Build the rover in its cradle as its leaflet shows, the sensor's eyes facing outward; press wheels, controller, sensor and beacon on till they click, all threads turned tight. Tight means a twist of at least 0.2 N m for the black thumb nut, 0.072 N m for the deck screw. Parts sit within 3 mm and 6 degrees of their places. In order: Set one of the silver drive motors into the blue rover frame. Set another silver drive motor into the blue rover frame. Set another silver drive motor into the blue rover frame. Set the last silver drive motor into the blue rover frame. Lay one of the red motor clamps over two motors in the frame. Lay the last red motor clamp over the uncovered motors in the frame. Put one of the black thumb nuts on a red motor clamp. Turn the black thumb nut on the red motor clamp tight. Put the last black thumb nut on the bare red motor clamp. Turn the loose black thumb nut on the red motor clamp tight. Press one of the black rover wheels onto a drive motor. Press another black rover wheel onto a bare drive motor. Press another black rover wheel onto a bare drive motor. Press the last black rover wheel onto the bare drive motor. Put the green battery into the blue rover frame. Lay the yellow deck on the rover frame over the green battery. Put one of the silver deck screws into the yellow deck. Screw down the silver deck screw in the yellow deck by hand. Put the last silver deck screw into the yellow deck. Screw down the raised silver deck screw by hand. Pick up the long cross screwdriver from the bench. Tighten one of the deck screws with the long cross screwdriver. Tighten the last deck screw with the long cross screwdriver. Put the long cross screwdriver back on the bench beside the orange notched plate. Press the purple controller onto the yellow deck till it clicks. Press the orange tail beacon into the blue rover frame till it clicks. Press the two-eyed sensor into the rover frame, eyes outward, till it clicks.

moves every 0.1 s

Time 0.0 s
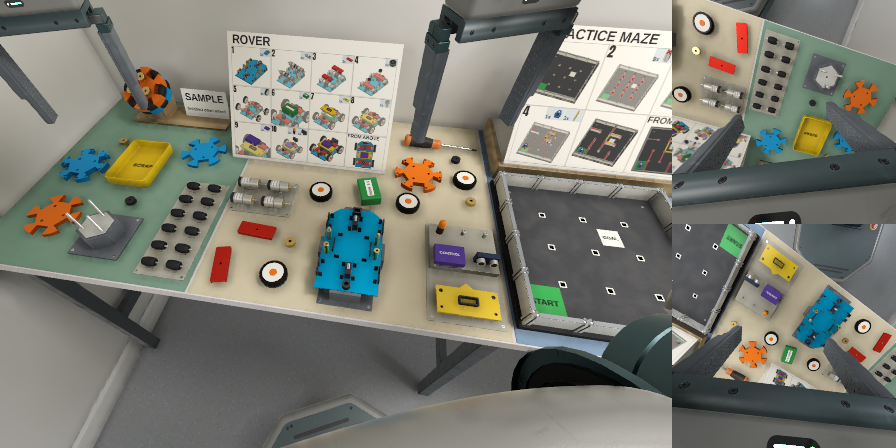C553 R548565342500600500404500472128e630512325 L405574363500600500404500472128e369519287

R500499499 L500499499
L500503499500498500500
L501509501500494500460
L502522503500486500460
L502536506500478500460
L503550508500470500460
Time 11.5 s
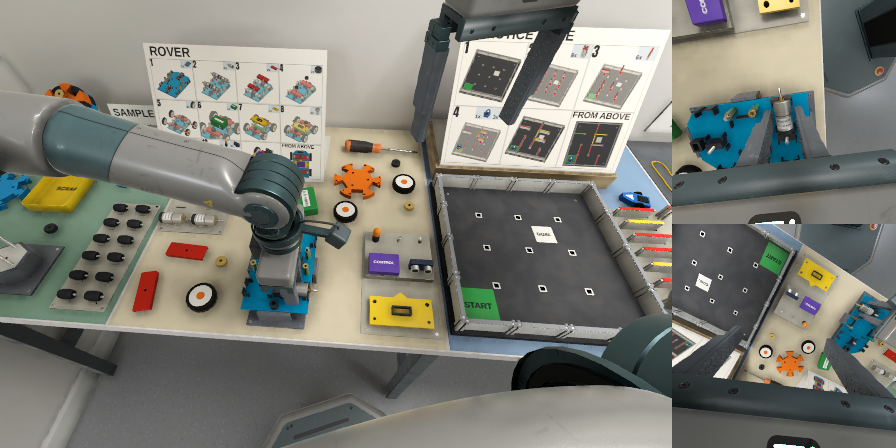C553 R547565342500600500404500472128e629512325 L484633312500600500494500400034e402546315

L500483499
L497477502e498480498
L493474506e491479495
L483476517e481480490
L471483530
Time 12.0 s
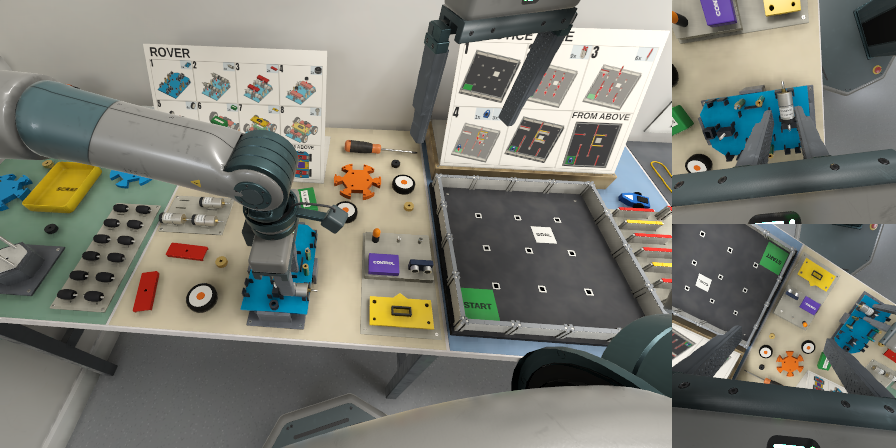C553 R547565342500600500404500472128e629512325 L482625314500600500494500400034e399540314

L459488543500500500506
L451494551
L447499556501500500500
L445504557
L445508558e475507484
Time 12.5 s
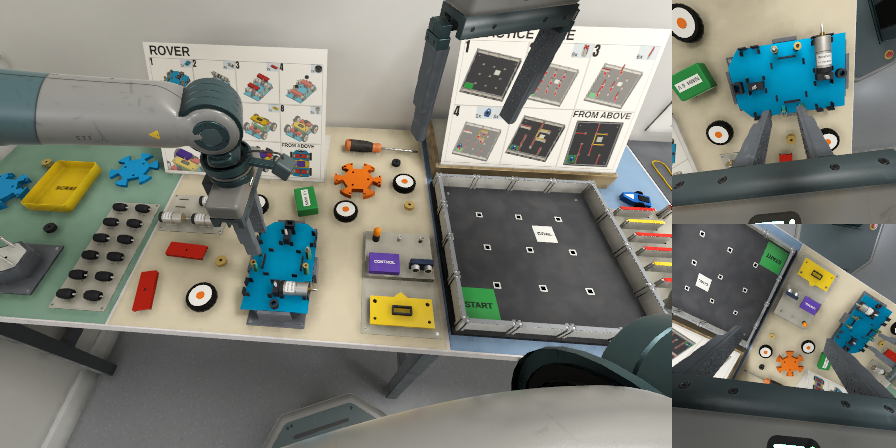C553 R547565342500600500404500472128e629512325 L463622334500600500494500400040e385539305

L444511558e482507488
L444513558
L444514558
L446514556
L449514553
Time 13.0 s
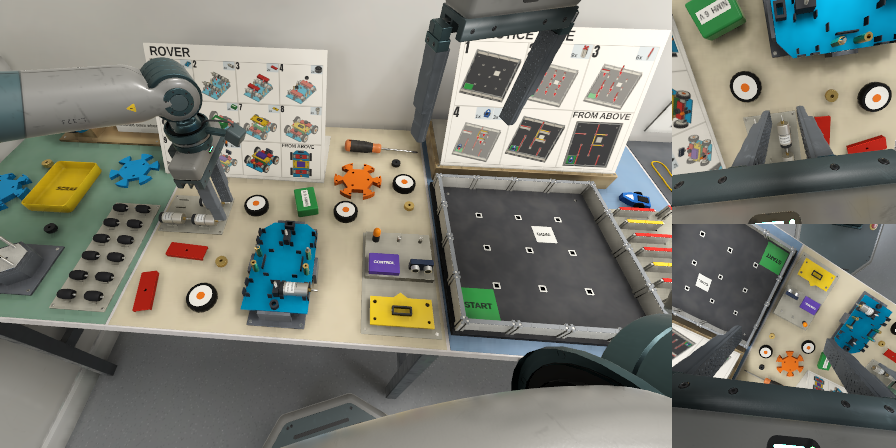C553 R548565342500600500404500472128e629512325 L441628358500600499494499400040e379543302

L457512545
L468509534
L480505521
L490502511
hold
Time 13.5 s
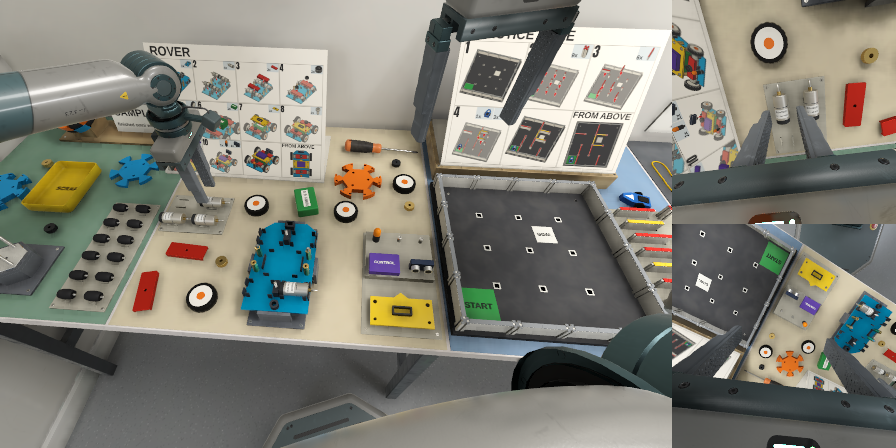C553 R548565342500600500404500472128e630512325 L428631371500600500494500400040e380547302

hold
hold
hold
L500502499
L500506499
L501513499
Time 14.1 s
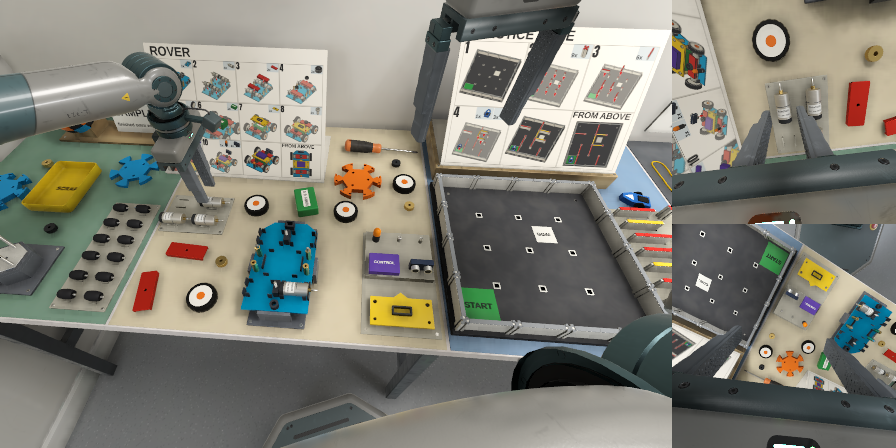C553 R548565342500600500404500472128e629512325 L428633372500600500494500400040e380547303

L501518500
L501521500
L500520499
L500516499
L500511499
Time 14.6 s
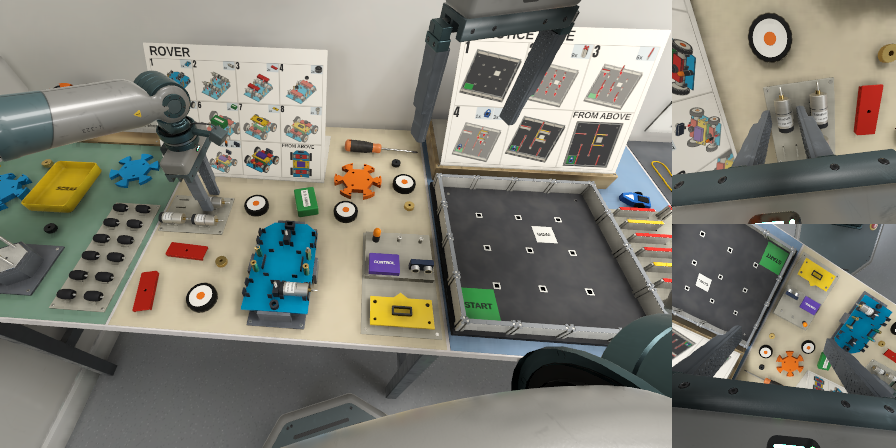C553 R548565342500600500404500472128e629512325 L428640372500600500494500400040e382552303

hold
hold
L499500499
L499499499500500500460
hold
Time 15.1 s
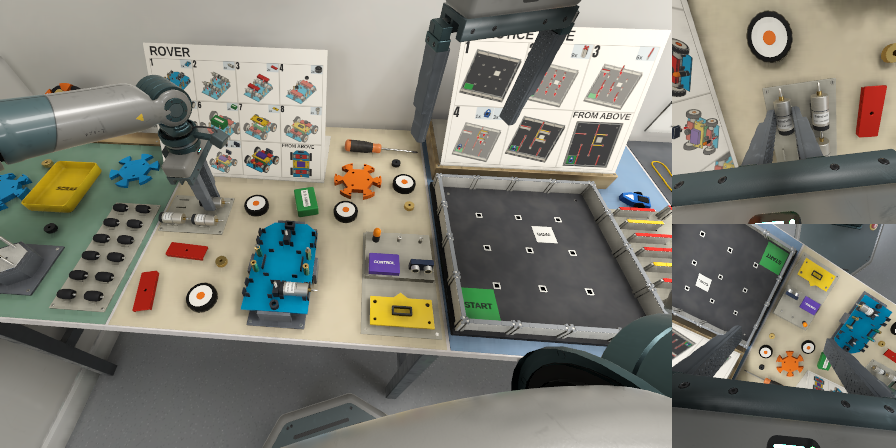C553 R548565342500600500404500472128e629512325 L428642372500600500494500400024e382553303

hold
L500499499
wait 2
L500497499
L500494499
L500488499
L500483498
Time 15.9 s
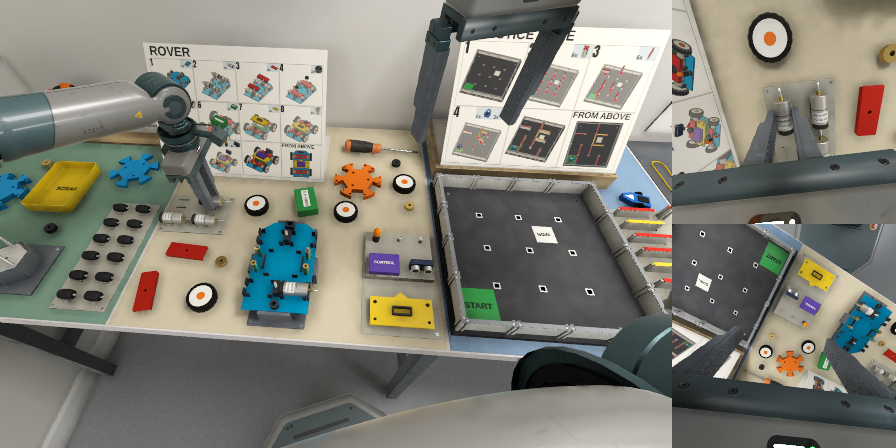C553 R548565342500600500404500472128e629512325 L428640372500600500494500400024e382552303

L504478496
L510475493
Re499501502 L523474486e504483503
L537475478e508484506
L551478470e512484508
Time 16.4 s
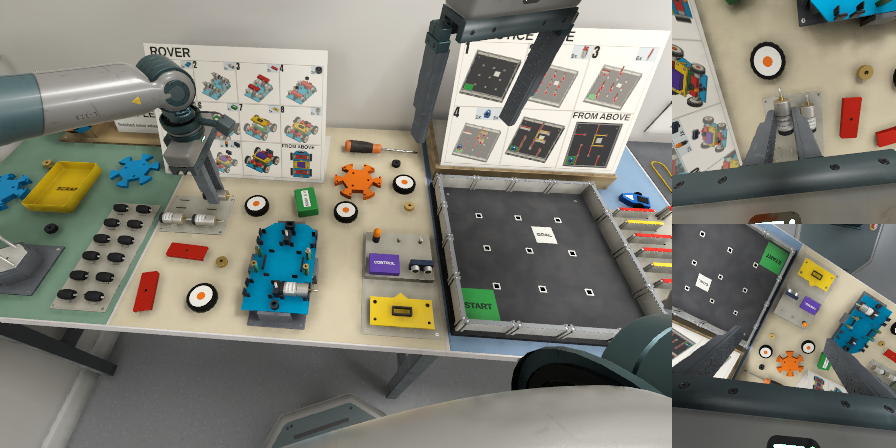C553 R548566342500600500404500472128e630513325 L437631367500600501494501400024e382547303

L560479466e517486511
L565481463e524487515
L566481462
L567481461
L566484461
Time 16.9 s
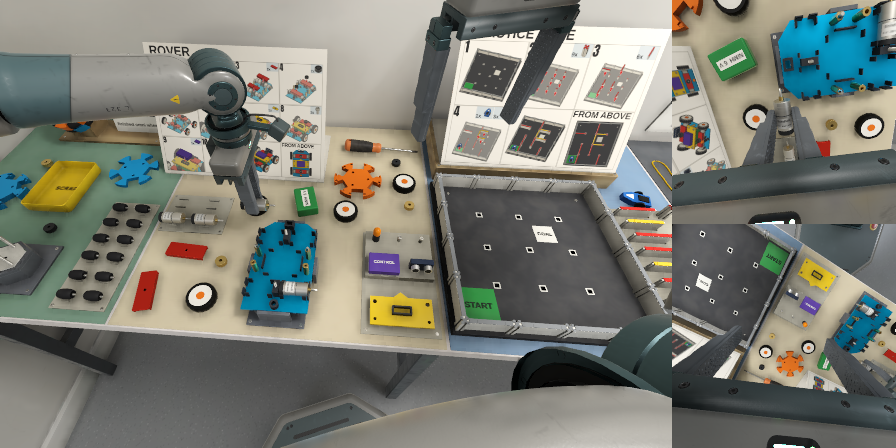C553 R548565342500600500404500472128e629512325 L463623353499600501494501400024e391540309

L564489462
L560496464
L549505471
L536512479
L520515487
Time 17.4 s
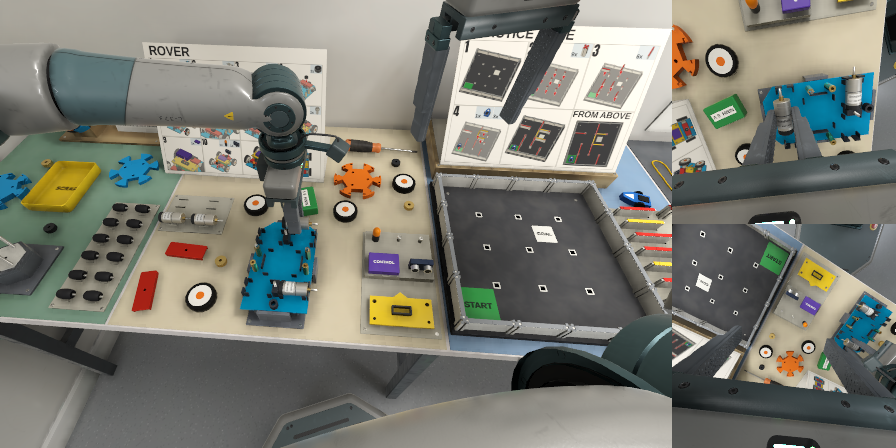C553 R547565342500600500404500472128e629512325 L484623342499600500494500400024e404539316

L509514493
hold
hold
hold
hold
L499500499
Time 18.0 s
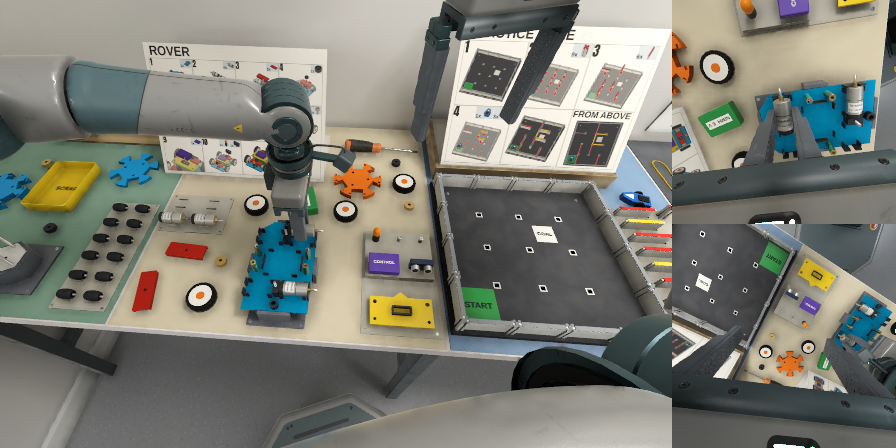C553 R547565342500600500404500472128e629512325 L486626341500600500494500400024e406542317

hold
L499502498
L499504498
L500507498
L500510499
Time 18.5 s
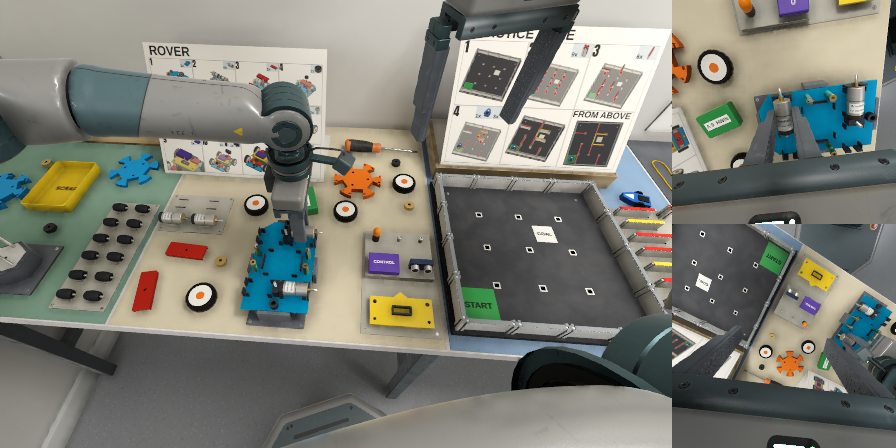C553 R547565342500600500404500472128e629512325 L486628340500600500494500400024e406543317

L500511499
L499512499
L499510499
L499507499
hold
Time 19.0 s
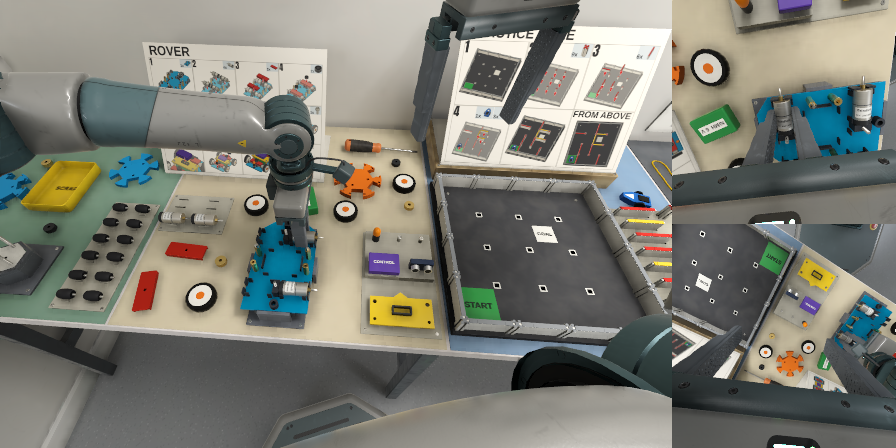C553 R547565342500600500404500472128e629512325 L486633341500600500494500400024e406546317

hold
L499501499500500500510
hold
hold
hold
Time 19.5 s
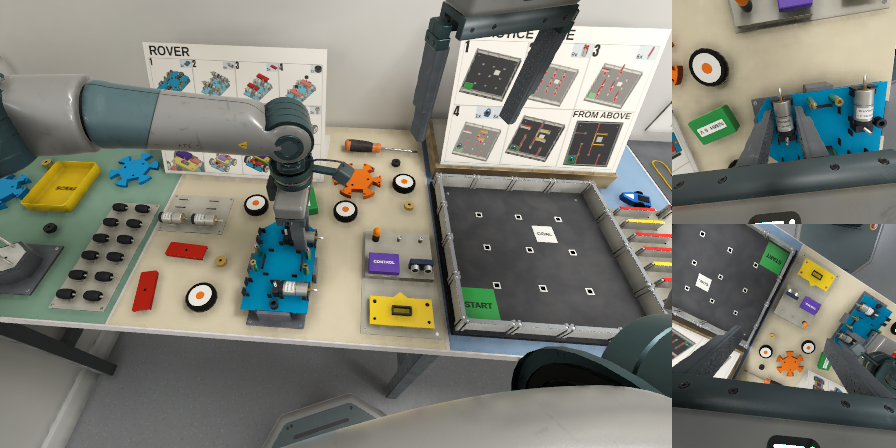C553 R547565342500600500404500472128e629512325 L486633341500600500494500400034e406546317

L500498498
L500496498
L500493499
L499486499e501488500
L498480499e499484499
L495476500500496500500e497482498
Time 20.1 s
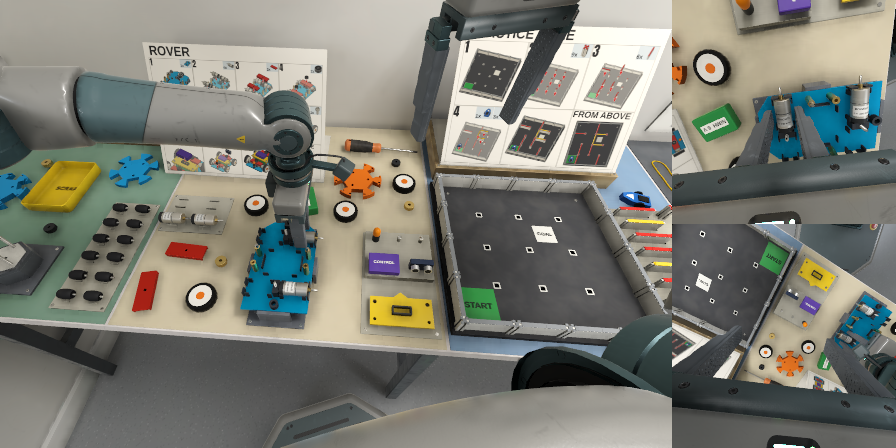C553 R547565342500600500404500472128e629512325 L486630340500600500494500400034e406543317

L490475501501490500500e492485496
L479479504500476500500
L467484507500462500506
L455492510500448500500
L447498512500439500500
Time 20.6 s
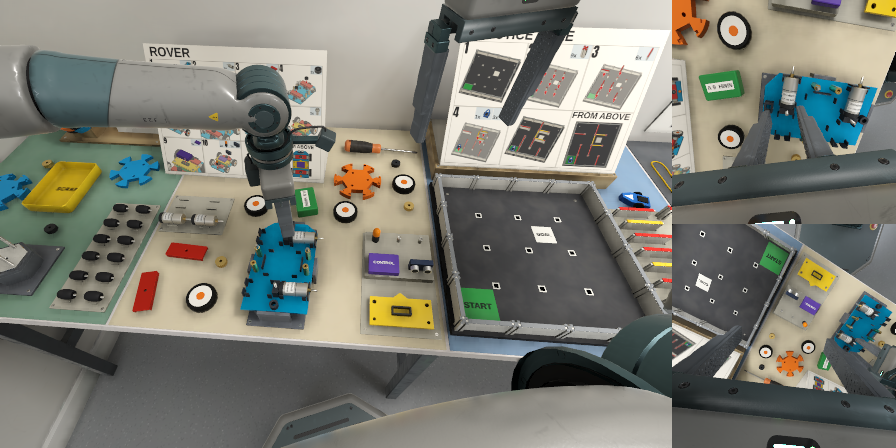C553 R547565342500600500404500472128e629512325 L476623343500600500530500405040e399539313

L443503513500434500500
L441505513501432500500e462502478
L441507513501432500500e463503477
L441508514501432500500e467503478
L441508514500432500500e469504478
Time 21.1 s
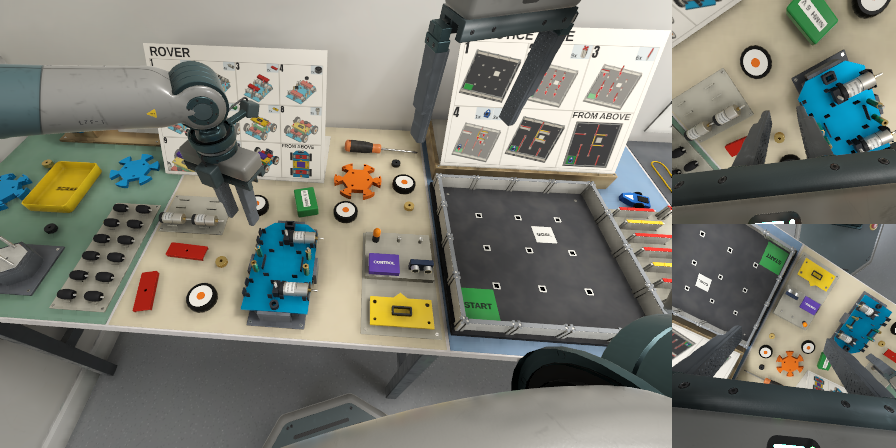C553 R548565342500600500404500472128e629512325 L453625349500600500595500469040e383539304

L441508514500432500500e471504478
L440508513500431500500
L441508513501431500500
L441509513501431500500
L442508514500432500500
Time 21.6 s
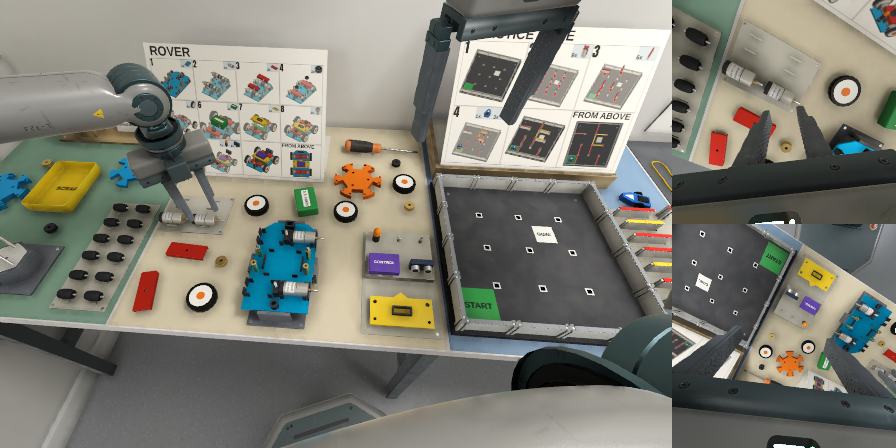C553 R548565342500600500404500472128e630512325 L429628354500600500580500561040e371541295

L444508513500435500500e484506485
L448507512500441500500e487504487
L459506509500453501500
L471504506500467501500
L484501503500481501500
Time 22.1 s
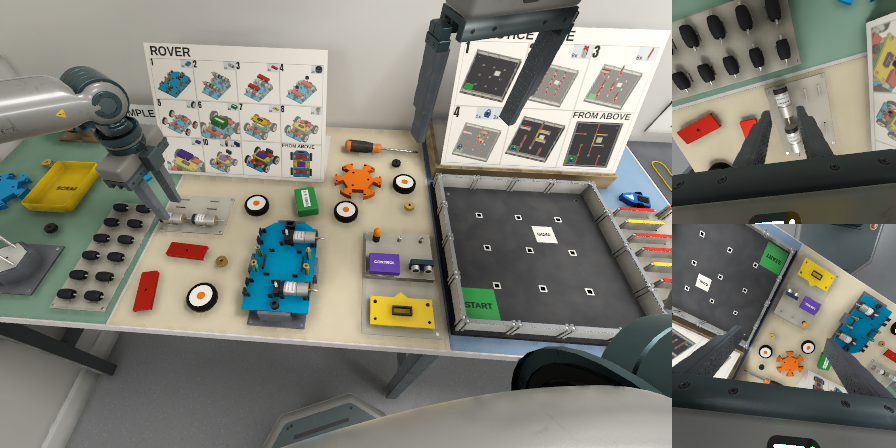C553 R548565342500600500404500472128e630512325 L410632359500600500515500599040e366543289

hold
L498499499501497500500
hold
L500499499
hold
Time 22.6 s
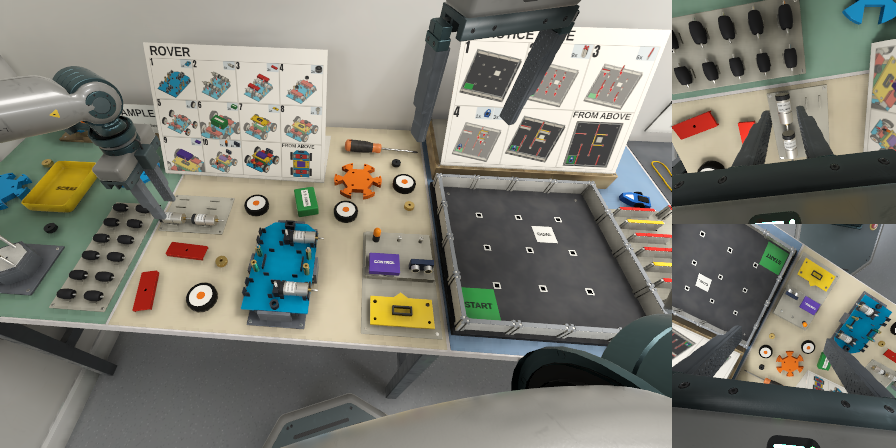C553 R548565342500600500404500472128e630512325 L408632359500600501507499600040e365543288

L500501500500500500500
L500504499
L501509499
L501515499
L501519500500499500500
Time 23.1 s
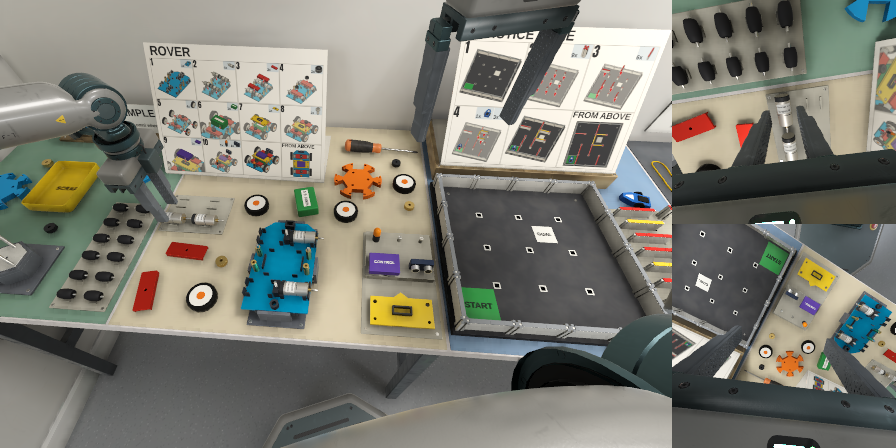C553 R548565342500600500404500472128e630512325 L409635360500600500507500600040e366545289

L500520500
L500517499
L500513499
L500508499
hold
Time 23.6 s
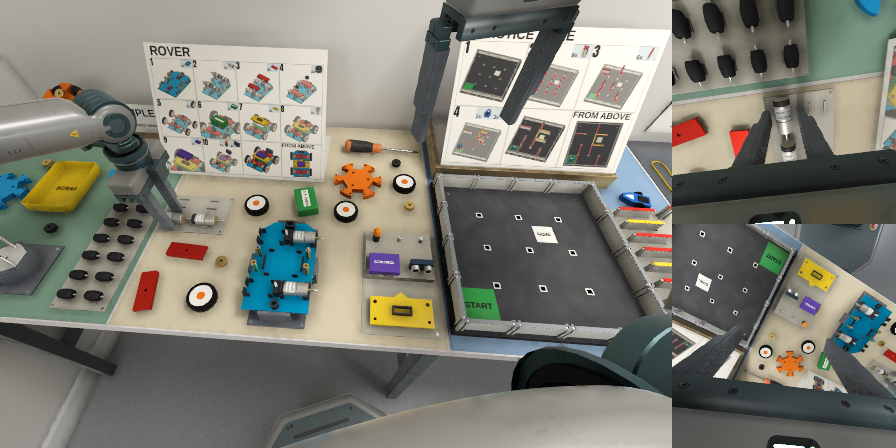C553 R548565342500600500404500472128e630512325 L409641360500600500506500600040e366548290

hold
hold
L500499499500500500460
hold
hold
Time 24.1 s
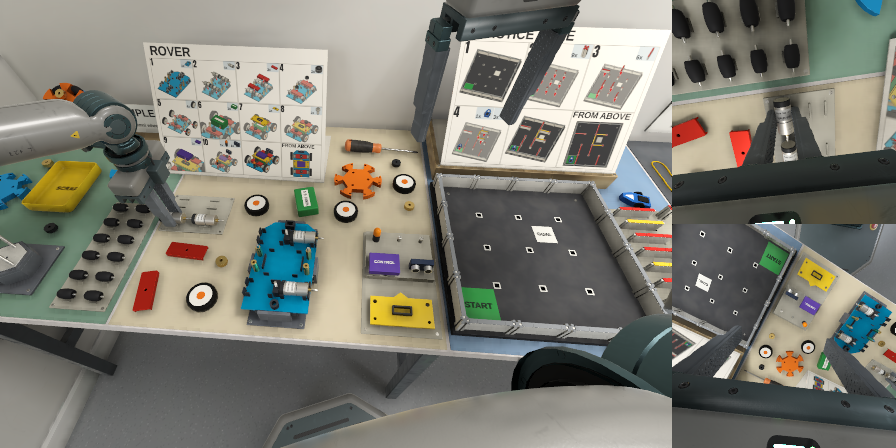C553 R548565342500600500404500472128e630512325 L409642360500600500506500600024e366549290

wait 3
L499497499
L500494499
L500489499
L500484499500501500500
L502479497500504500500
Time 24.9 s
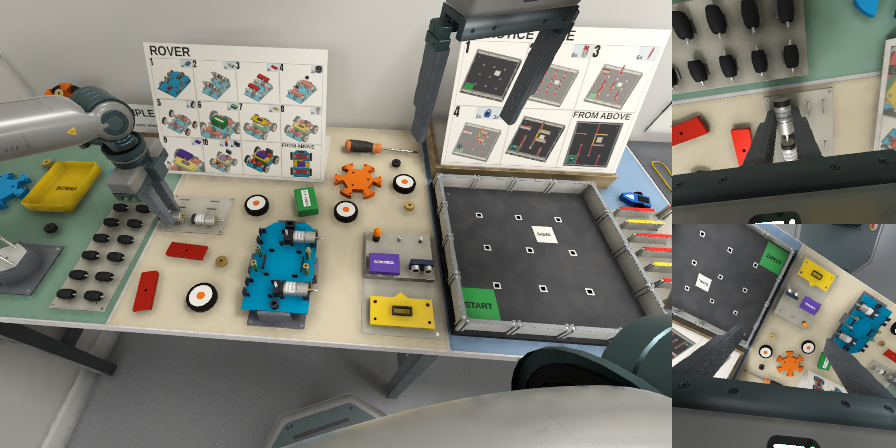C553 R548565342500600500404500472128e630512325 L409639360500600500506500600024e366547289

L506476494500509500500
L515477487500522500500
L524479480500536500500e500486499
L533483472500550500500
L539485467499560500500
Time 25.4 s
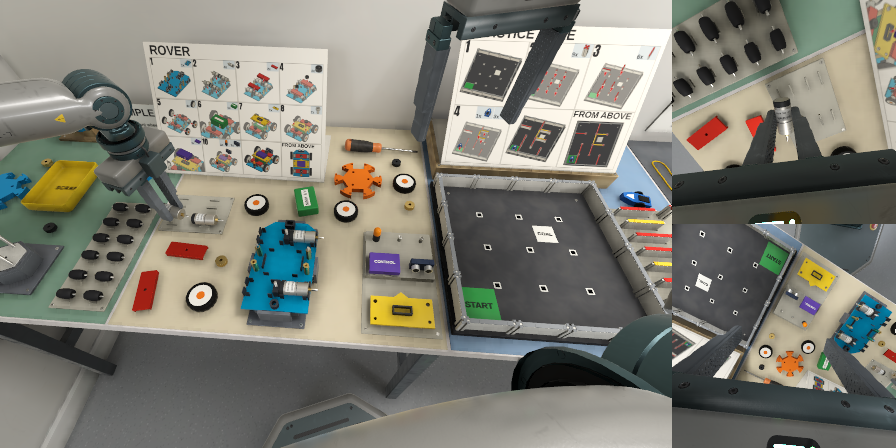C553 R548565342500600500404500472128e630512325 L415630355500600501540500592024e365542288

L543487464499566500500
L544488463499568500500e507493507
L544488463500568500500e508492508
L544488463500568499500e508492508
L544488463499569499500e511494511
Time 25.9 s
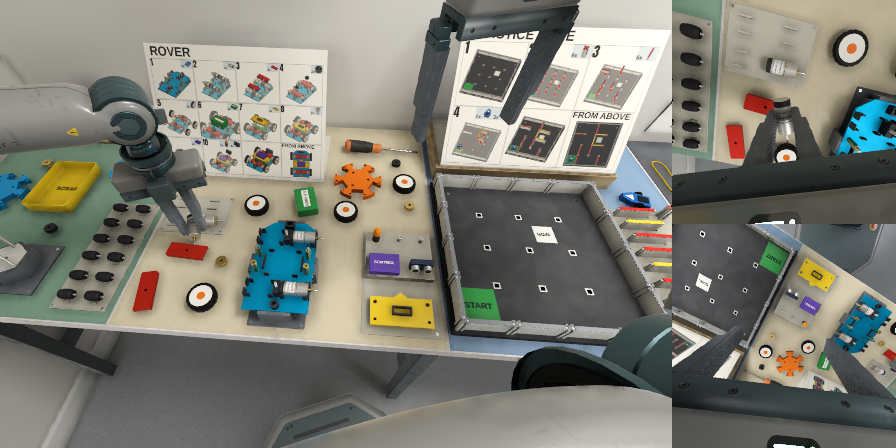C553 R548565342500600500404500472128e629512325 L433626340499600501598501521024e367539290

L545488462499569500500e515492514
L545488463499569500500e517492516
L544488463500569500500e519494517
L544490463499569499500e523494519
L544492463499568499500
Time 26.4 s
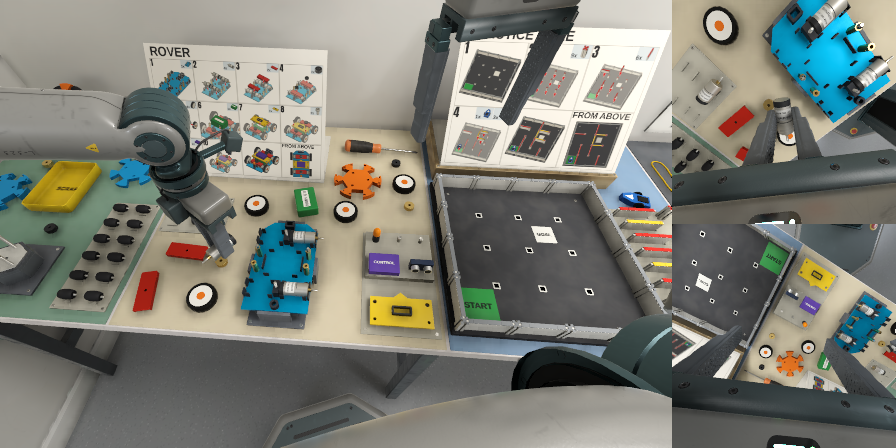C553 R548565342500600500404500472128e629512325 L451622326499600501572501431024e374536297

L542496464499565500500
L539501466500561500500
L531508473500549500500
L522513480500536499500
L512515488499520499500e510510508
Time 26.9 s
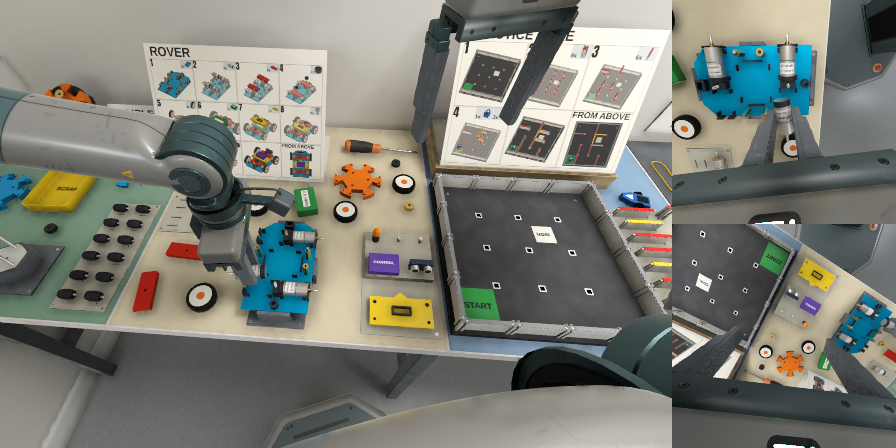C553 R548565342500600500404500472128e629512325 L466623314499600500502500400024e385537305

L505513494
L501508497500503500500
L500504498
hold
hold
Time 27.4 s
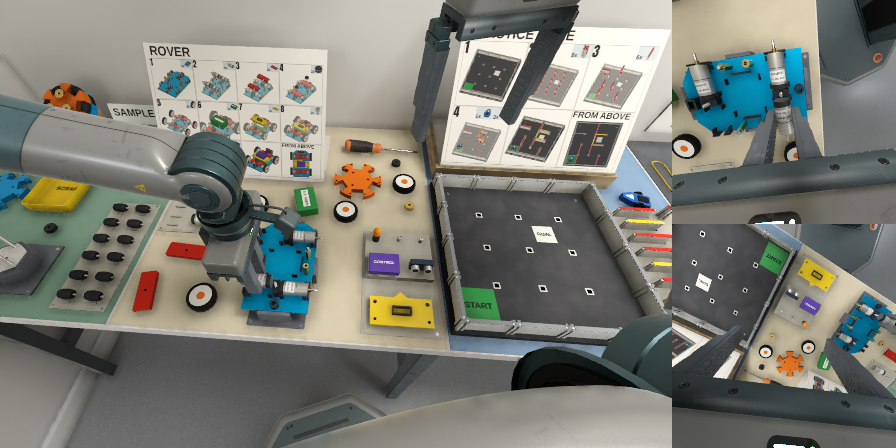C553 R548565342500600500404500472128e629512325 L468627313500600500493500400024e386538306

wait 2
L499500499
L499502499
L499504499
L499507499
L499510499
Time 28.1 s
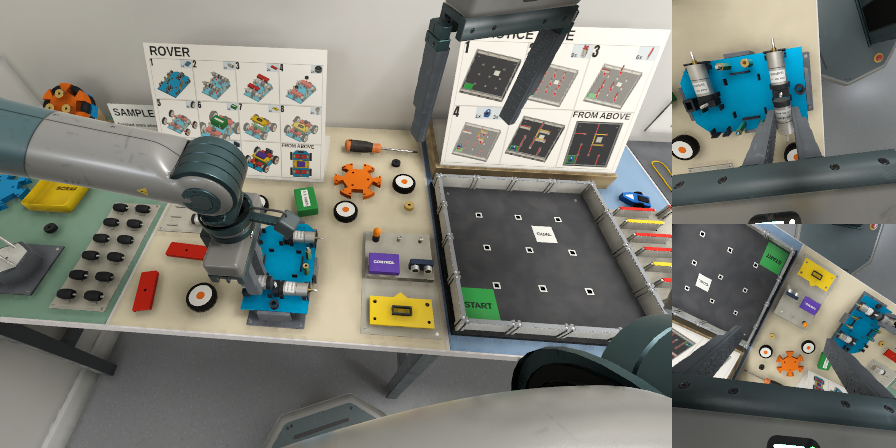C553 R548565342500600500404500472128e629512325 L468629313500600500494500400024e386539306

L500512499
L500512499
L500509499
L499506499
L499503499
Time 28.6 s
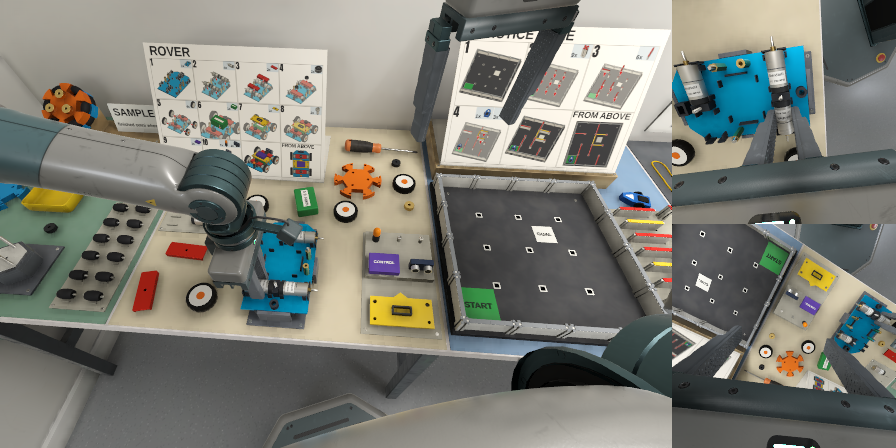C553 R548565342500600500404500472128e629512325 L468633313500600500494500400024e386543307

hold
hold
L499500499500500500510
hold
hold
hold
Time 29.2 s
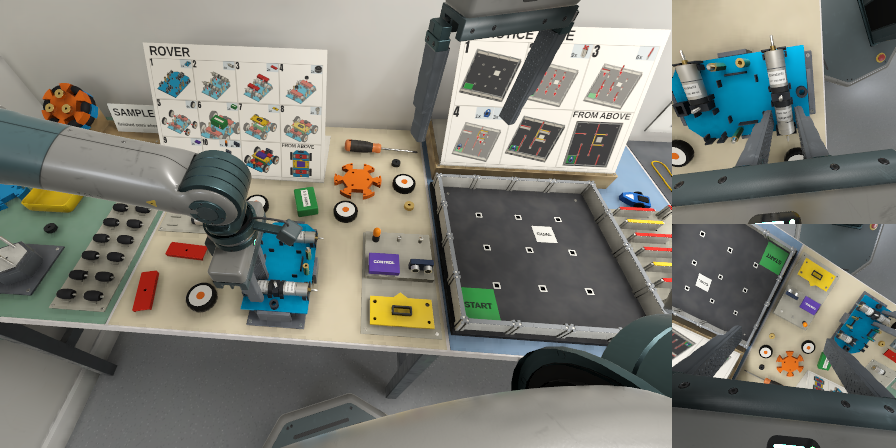C553 R548565342500600500404500472128e629512325 L468633313500600500494500400034e386543307

hold
L500497499
L500494499
L500487499
L499481499
L497476502
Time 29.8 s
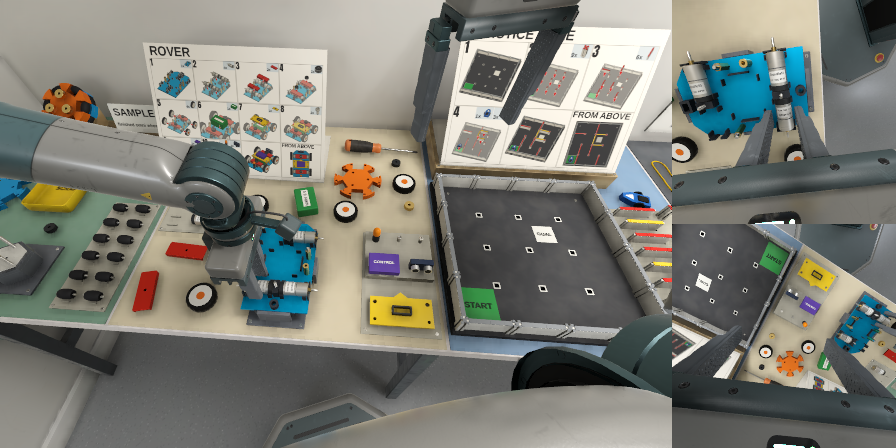C553 R548565342500600500404500472128e629512325 L468629313500600500494500400034e386541307

L492475507
L483479518
L473486529500500500506e481488485
L463494541
L456502548
